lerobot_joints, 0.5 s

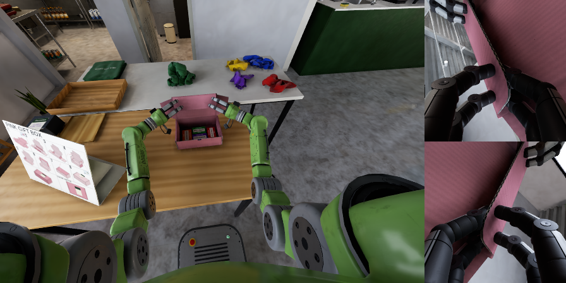R joints 10 13 22 68 109 -73 -101, 699 -83 1006, 61 78 10, -59 37 72, 0, tips 19 -8 146, 18 6 145, -18 4 145, -18 -9 147. L joints 11 10 30 63 109 -73 -101, 699 91 1007, 62 -78 9, 58 38 -72, 0, tips 18 7 147, 18 -7 145, -18 -6 145, -18 8 147. Torso joints 637. Base. Camera 105 -9 1475, 59 -7 -80, -12 -99 0
{"right_j1.pos": 10.1, "right_j2.pos": 13.5, "right_j3.pos": 22.1, "right_j4.pos": 68.3, "right_j5.pos": 109.0, "right_j6.pos": -72.6, "right_j7.pos": -100.7, "right_grip.pos": 0, "right_thumb_x.pos": 18.6, "right_thumb_y.pos": -8.1, "right_thumb_z.pos": 146.5, "right_index_x.pos": 18.4, "right_index_y.pos": 6.2, "right_index_z.pos": 145.3, "right_middle_x.pos": -18.4, "right_middle_y.pos": 4.4, "right_middle_z.pos": 145.1, "right_ring_x.pos": -18.4, "right_ring_y.pos": -9.3, "right_ring_z.pos": 147.3, "left_j1.pos": 10.9, "left_j2.pos": 9.8, "left_j3.pos": 30.1, "left_j4.pos": 63.2, "left_j5.pos": 109.1, "left_j6.pos": -72.5, "left_j7.pos": -101.3, "left_grip.pos": 0, "left_thumb_x.pos": 18.1, "left_thumb_y.pos": 6.6, "left_thumb_z.pos": 147.5, "left_index_x.pos": 18.4, "left_index_y.pos": -7.0, "left_index_z.pos": 145.4, "left_middle_x.pos": -18.4, "left_middle_y.pos": -5.7, "left_middle_z.pos": 144.8, "left_ring_x.pos": -18.4, "left_ring_y.pos": 7.7, "left_ring_z.pos": 146.8, "t1.pos": 637.4, "forward.pos": 0.0, "left.pos": 0.0, "turn_left.pos": 0.0}

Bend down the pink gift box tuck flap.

{"right_j1.pos": 10.5, "right_j2.pos": 9.5, "right_j3.pos": 29.9, "right_j4.pos": 71.8, "right_j5.pos": 97.8, "right_j6.pos": -77.6, "right_j7.pos": -74.7, "right_grip.pos": 2, "right_thumb_x.pos": 18.5, "right_thumb_y.pos": -10.7, "right_thumb_z.pos": 147.0, "right_index_x.pos": 18.4, "right_index_y.pos": 7.7, "right_index_z.pos": 145.5, "right_middle_x.pos": -18.4, "right_middle_y.pos": 5.8, "right_middle_z.pos": 145.2, "right_ring_x.pos": -18.4, "right_ring_y.pos": -11.9, "right_ring_z.pos": 147.6, "left_j1.pos": 11.4, "left_j2.pos": 5.8, "left_j3.pos": 37.9, "left_j4.pos": 65.4, "left_j5.pos": 99.0, "left_j6.pos": -77.6, "left_j7.pos": -77.0, "left_grip.pos": 2, "left_thumb_x.pos": 18.1, "left_thumb_y.pos": 9.6, "left_thumb_z.pos": 147.5, "left_index_x.pos": 18.4, "left_index_y.pos": -8.6, "left_index_z.pos": 145.6, "left_middle_x.pos": -18.4, "left_middle_y.pos": -7.1, "left_middle_z.pos": 144.9, "left_ring_x.pos": -18.4, "left_ring_y.pos": 9.4, "left_ring_z.pos": 147.0, "t1.pos": 637.2, "forward.pos": 0.1, "left.pos": 0.1, "turn_left.pos": 0.0}
